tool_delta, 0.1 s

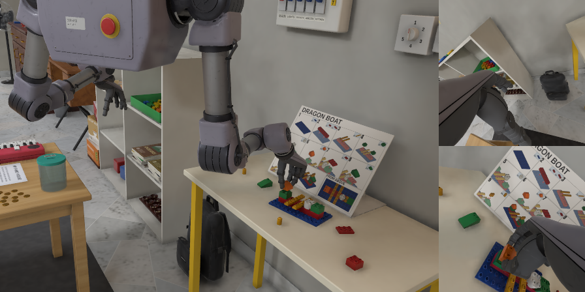R 259 573 1228, -1 100 -1, 72 1 70, 25, tips 16 24 124, 22 64 125, 5 64 125, -12 43 56, -28 41 51. L -395 428 1531, 0 100 0, -39 0 -92, 96, tips 15 12 123, 26 -105 124, 5 -106 125, -16 -106 122, -40 -102 103. Base. Camera 647, 2 34 94, 100 -5 0

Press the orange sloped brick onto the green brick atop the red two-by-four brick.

R499498506500501499485t505536486i498481493m500484493r500499500l500500500 L500500500 B500500500
